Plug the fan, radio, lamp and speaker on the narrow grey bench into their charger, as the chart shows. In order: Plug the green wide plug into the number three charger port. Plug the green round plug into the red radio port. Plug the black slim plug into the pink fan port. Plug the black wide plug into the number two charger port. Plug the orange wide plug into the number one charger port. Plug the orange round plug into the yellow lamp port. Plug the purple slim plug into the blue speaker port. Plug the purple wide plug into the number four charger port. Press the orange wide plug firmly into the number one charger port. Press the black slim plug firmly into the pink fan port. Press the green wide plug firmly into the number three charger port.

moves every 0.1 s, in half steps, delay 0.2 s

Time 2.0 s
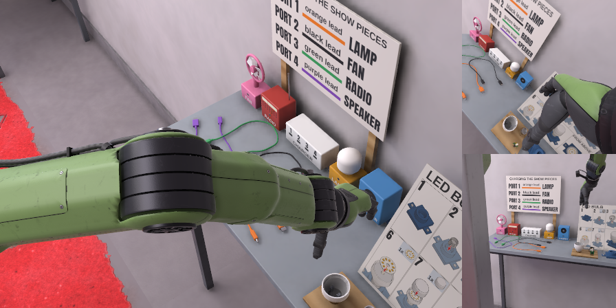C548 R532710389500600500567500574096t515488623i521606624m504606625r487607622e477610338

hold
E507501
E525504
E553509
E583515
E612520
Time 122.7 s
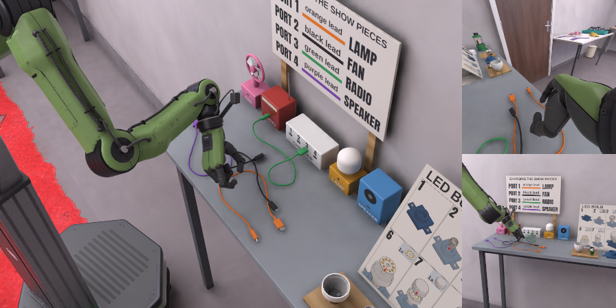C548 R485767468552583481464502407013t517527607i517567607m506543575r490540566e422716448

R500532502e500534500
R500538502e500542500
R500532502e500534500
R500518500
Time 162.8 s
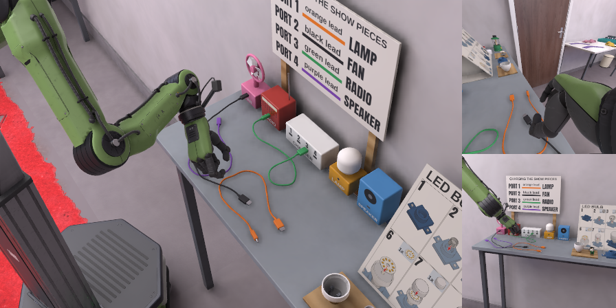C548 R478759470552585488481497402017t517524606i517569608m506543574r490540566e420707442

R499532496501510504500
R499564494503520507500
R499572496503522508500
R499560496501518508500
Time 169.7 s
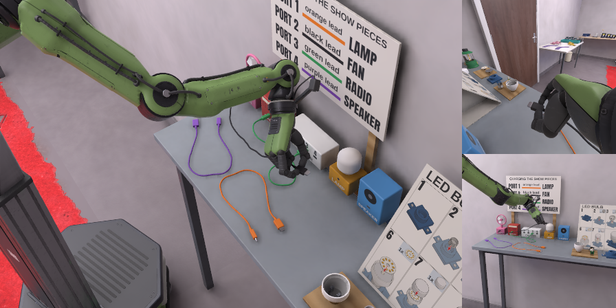C548 R521749456542583464441495420005t517532606i518560609m506545563r490543556e449698469

R496502516499488504500r500499501
R489502531499474506500
R486502542499460506500
R485502548499450506500
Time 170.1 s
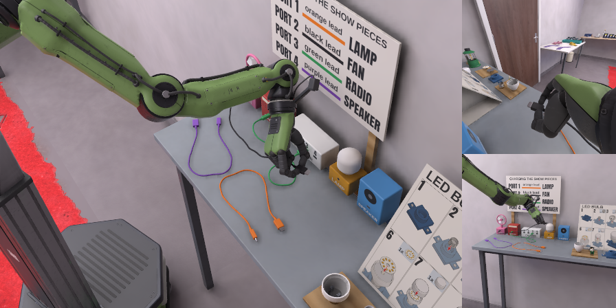C548 R520750458543584466446494416005t518532606i519560609m506545563r490543556e447700467

R485502548499444506500t500505498i501493497
R485504548499442504500i501492496
R487504549499442504500t500507497
R487504549499444504500t501508496i502491495r500501499
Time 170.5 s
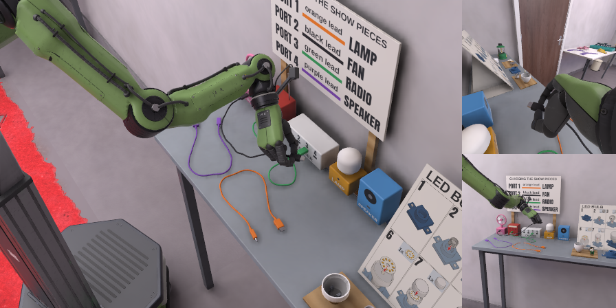C548 R517750468549586483481491402005t517532606i519560609m506545563r490543557e440702457

R486504553499444504500i502490495
R486506557501442504500
R487504561501442504500t500504498i500493497m500500499
R487504561499446504500t500503498i500494497
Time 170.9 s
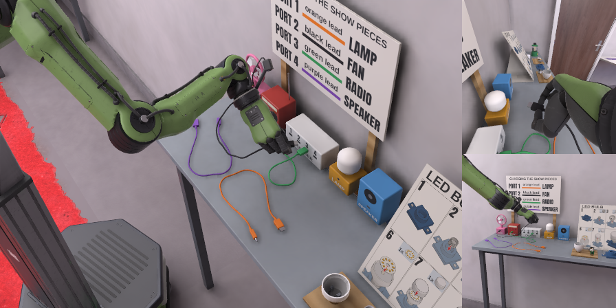C548 R514751480549587504524491403005t517532606i519560609m506545563r490544556e435700448

R486506553502456502500m500499500
R490506539502468502500t500504498i501493496
R495502523500482500500i501494497
hold
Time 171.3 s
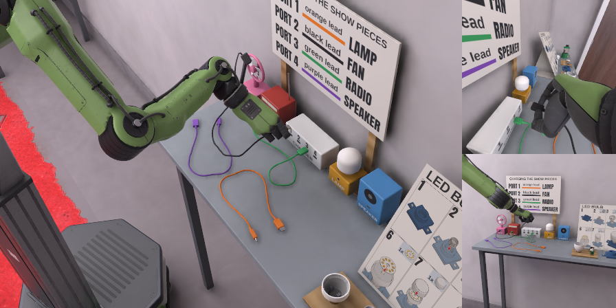C548 R512752492542588521557492418005t517532606i518560609m506545563r490544556e433699444

Rr500499501
R500502500500500500500
hold
R500506500
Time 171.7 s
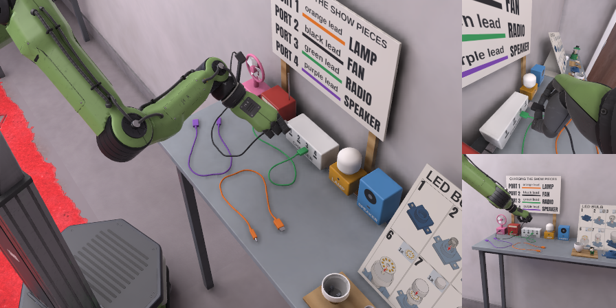C548 R511752494541588523561492421005t517532607i518560609m506544563r490543556e433699443

R500518500e500518500
R500536502e500536500
R498550502e498550502
R500556502e497552504
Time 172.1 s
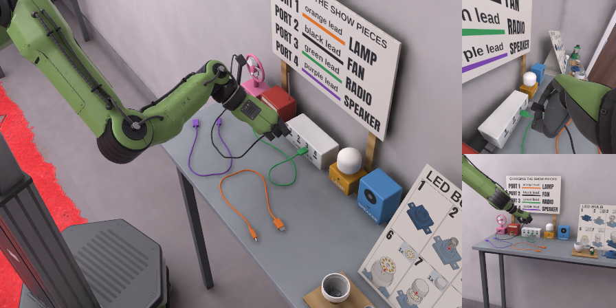C548 R511756494541588523561493421005t517532607i518560609m506544563r490543556e433703443

R500554502e498548502
R500546502e500546502
R498544500e500544500
R498538500e502542498
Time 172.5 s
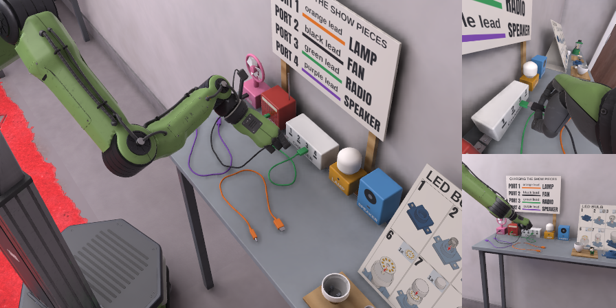C548 R511767494540588524561493421005t517532607i518560609m506544563r490543556e433714444

R500524500e502530498
hold
R500498502
hold
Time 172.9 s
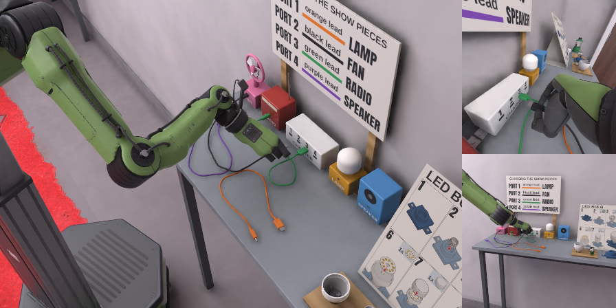C548 R511773494541588523561492421005t517532607i518560609m506544563r490543556e433720443

hold
hold
R517518509502500502500i501493496m500500501
R532532519503500507500t501506497i502492495
R524524516503500505500t501507497i502491495m500501500
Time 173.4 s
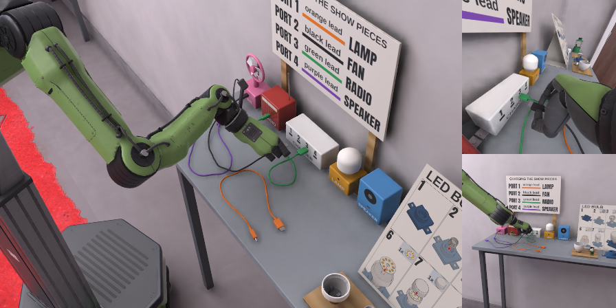C548 R512773494541588523561493421005t517532607i518560609m506544563r490543556e433721445

Rt501509496i502489494
Ri502490495r500501499
Rt501507497i502491496
hold
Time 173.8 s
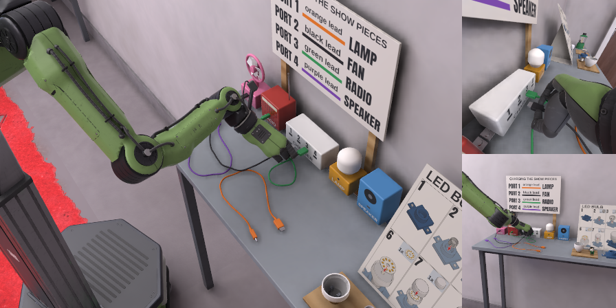C548 R516777497538589525561496421005t518532607i518560608m506545563r490543556e433724449

R500500502
hold
hold
hold
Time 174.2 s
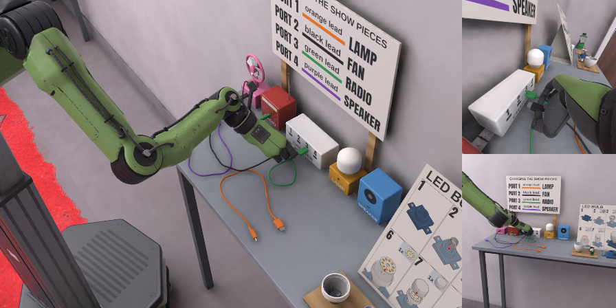C548 R515777496538589525561496421005t518532607i519560609m506545563r490544556e433724449

R503500507497504504500
R508500515497508508500
R510500516
R510500512499502504500
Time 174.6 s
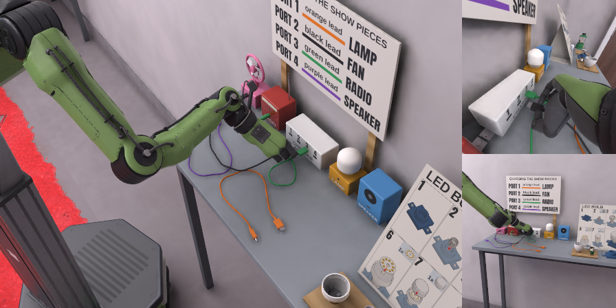C548 R516777497537590524560496420005t518532607i519560609m506545563r490544556e434726453

R507502505
R506502503
R506500503
R504500503
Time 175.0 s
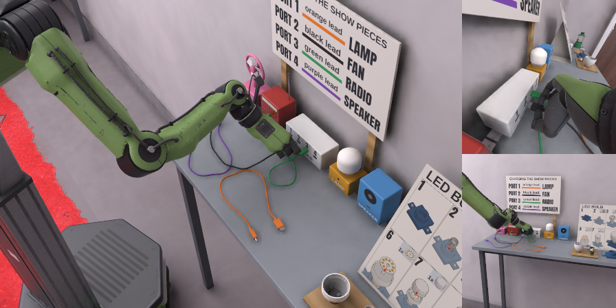C548 R518777499535591522558497419005t518532607i519560609m506545563r490544556e435727456

hold
hold
hold
R502502502
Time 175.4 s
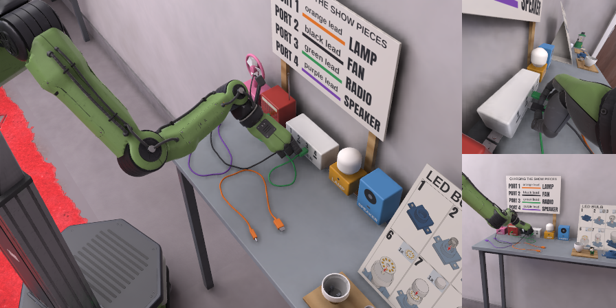C548 R518777500535591523559497419005t518532607i519560609m506545563r490544556e435727456

R503502505
R503502505
R503502505
R503502505500498500500
R505502505t501508496i501491495
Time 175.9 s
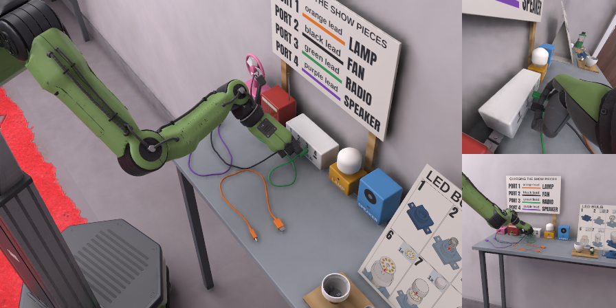C548 R519777500535591523559498419005t518532607i519560609m506545563r490544556e435727457

R507502507500500502500t501510495i501489494
R508502511t501511494i501488493
R510502514t502513494i502486492
R510502514502498500500t503514493i503485491
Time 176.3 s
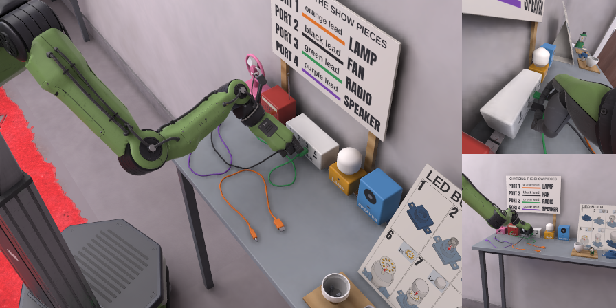C548 R519777501534591523559498419005t517532606i519560609m506545563r490544556e435728458

R510502512t503515492i503483490
Ri500483489
hold
hold
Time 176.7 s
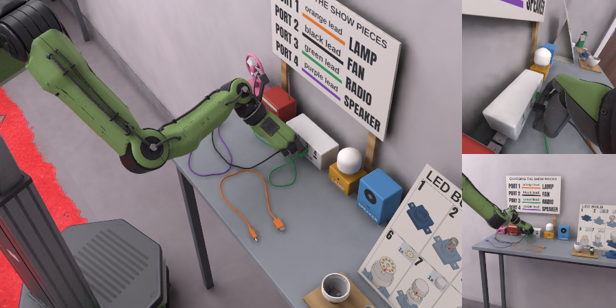C548 R520777501534591523559499419005t516533606i518560609m506545563r490544556e436728459

R505504509
R505504509
R506506511500498502500
R508506513
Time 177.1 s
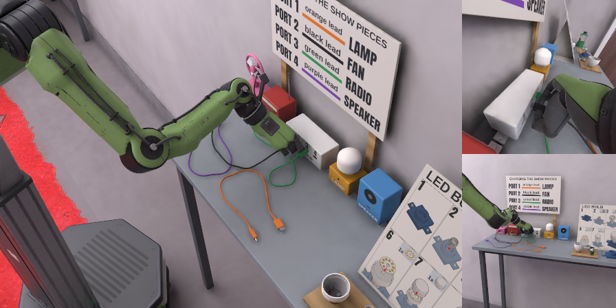C548 R520777501534591523559498419005t517533606i518560609m506545563r490544556e436728459

R510504514
R512504514
hold
hold
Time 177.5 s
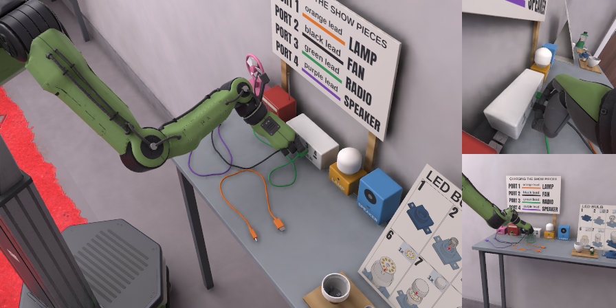C548 R520777502533591523559498419005t517533606i518560609m506545563r490544556e436728460

hold
hold
R505504509t502510495i502488494
R503502505500500500500t500502499i500497499
R500502502502506502500t500499500i500501500
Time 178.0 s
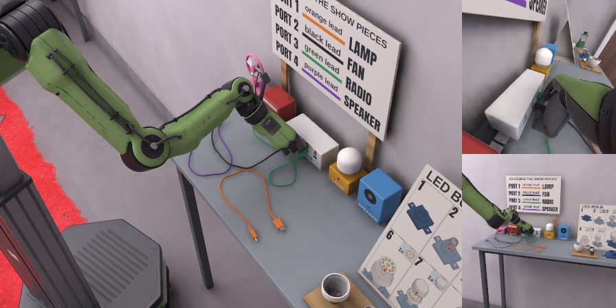C548 R521777502533591523559498420005t517533606i518560609m506545563r490544556e436728460

R496502499504510501500t500497500i500503500
R483504491504508499500t500496501i500503500
R474506482503504496500t500497500
R480506483t500499500
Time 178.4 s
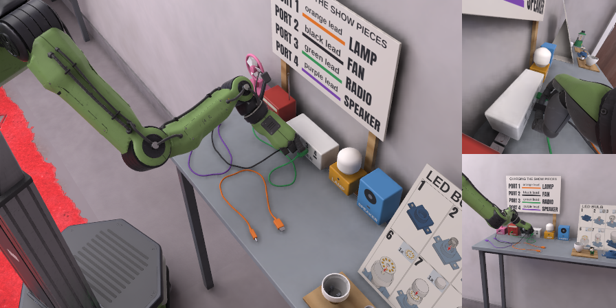C548 R520777502535591523556499417008t517531606i518562609m506545563r490544556e436728459

R491506493502500498500t500501499
Ri500502500m500499503r500499503
R500504502t501501500i500501499m500499505r500499505
R502502502m500499505r500498505
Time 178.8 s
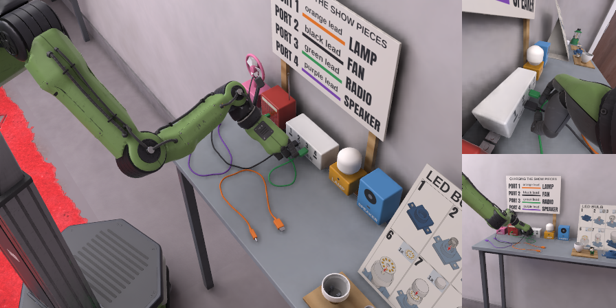C548 R517778499537590524555500416010t517529606i518564609m506545563r490544556e434727455

hold
Ri499501500
R500500502
Rt500505500i500496500m500499506r500499505
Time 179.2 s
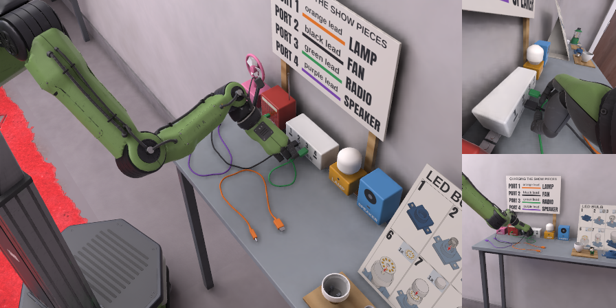C548 R517779499537590524555500416009t517530606i518565608m506544568r490541561e434727456

R498500502
Ri501495500m500500505
R498500502i500495500
Ri500495500
R502500502t500500498i500497498m500500499
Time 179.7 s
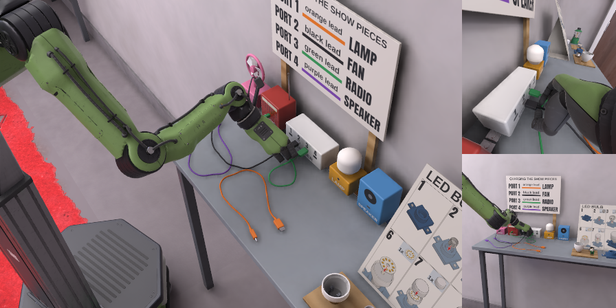C548 R517779499537590524555500416003t517534607i518561608m506543574r490540566e434728456

Rt501505496i501494496m500500497r500500497
R504500503t502510494i502491494
R503498505m500500497r500500497
R505496505t502512494i502489494m500500497r500500497
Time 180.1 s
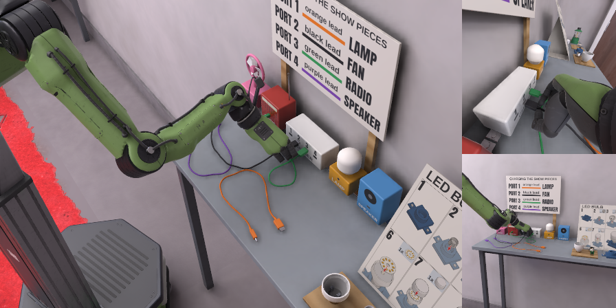C548 R517779499537590524555500416003t517533606i518559608m506544573r490540564e434728456

R507496507500500500500m500500497
R511496510m500500497r500500497
R512498512500498502500m500500497r500501497
R514498514
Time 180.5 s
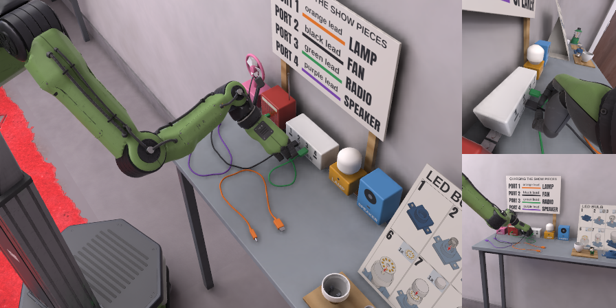C548 R517778499536590524555500416003t516533606i518559608m506544569r490541561e434728457

R514498512500500502500m500500497r500501497
R513498510500500502500
hold
Rt504512494m500501498r500501499
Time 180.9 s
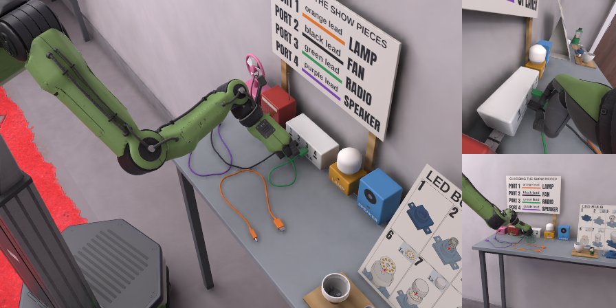C548 R518778500535591523555500416004t515533607i518560608m507544566r490542557e435728459

hold
R511498508500498500500
hold
hold
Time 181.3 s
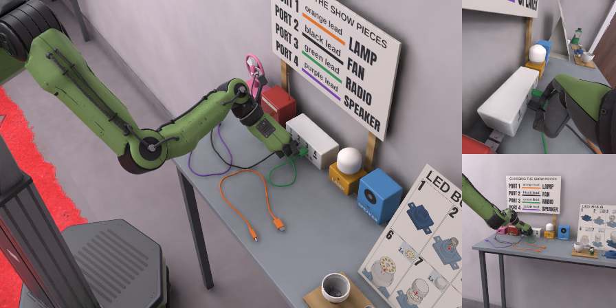C548 R518778500535591523554500416004t515533607i518559608m507545563r490543556e435728459

R507500507
R507500505
R508498501502500498500
R508498501503500496500
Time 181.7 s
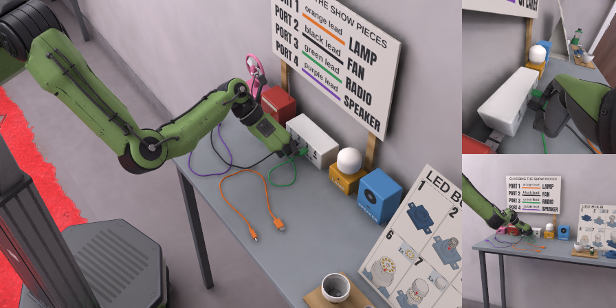C548 R518778500535591522555500416004t515533607i518559608m507545563r490543556e435728459

R510498499
R512498502t505513493
R514498504
R515498508500500502500
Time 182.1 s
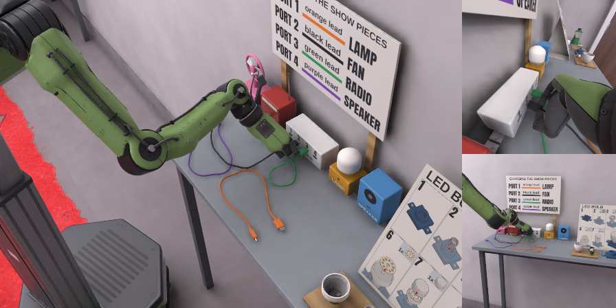C548 R518778500536590523555500416004t515533607i518559608m507545563r490543556e435728458

R517500509
R519500511t504512494i502488494
hold
hold
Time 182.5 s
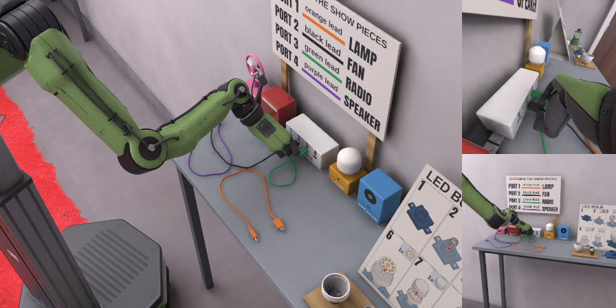C548 R518778500536591523554500416004t514533607i518559608m507545563r490543556e435728459

R515500508500498500500
hold
hold
hold
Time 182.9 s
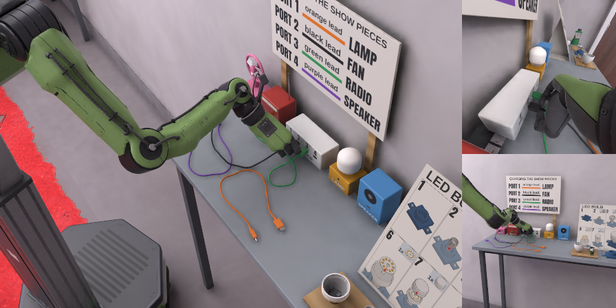C548 R519777500536591523555499416004t513533607i518560608m507545563r490543556e436728459

hold
R504502503t505510495i502489494
R500500500500500500500t502504498i501495498
R496500497t500499500i500501500
R494496497498500500500t500498500i500502500
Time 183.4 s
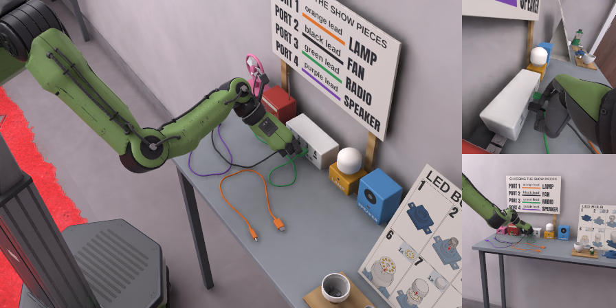C548 R519777501536591523555499417004t513533607i518559608m507545563r490543556e435728458

R483474489496502497500t499496502i499503500
R471454480495506493500t499495501i499504500
R454450457496518489500t501493500i499508499m500499504r500499504
R439460436496530487500t502495500m500500506r500499505
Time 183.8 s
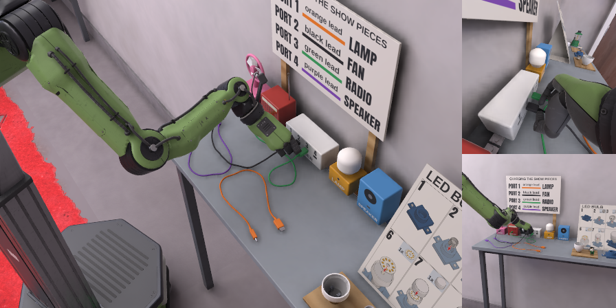C548 R517774499538590521554496416008t513530608i518562609m507545563r490543556e435725454

R432466423496538485500t503498499m500500506r500499505
R435470422496540483500t503500499m500500506r500499505
R433472421497540479500m500499505r500499505
R434472424495540479500
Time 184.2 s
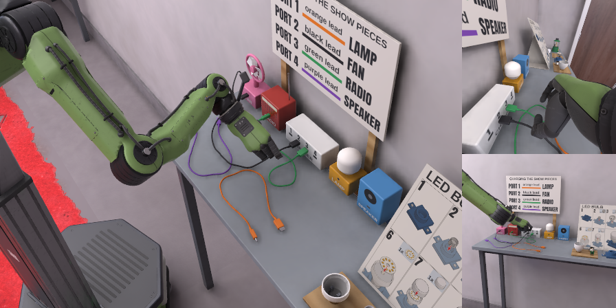C548 R505765485550586508533489406017t515525607i517569608m507544569r490541561e434717441

R447476436495532481500m500500502
R462484454496524485500
R479492475
hold
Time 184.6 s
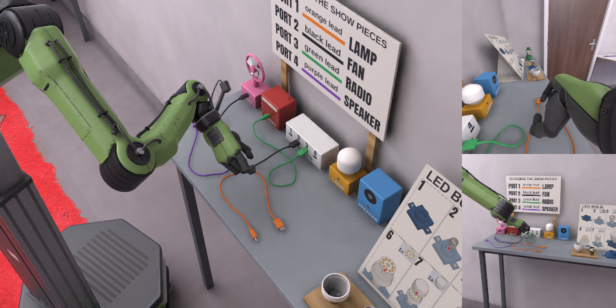C548 R492759470563578492507484402016t517525606i517569608m506543574r490541565e432710434

R500500498500502500500
hold
R500498500500500500500
hold
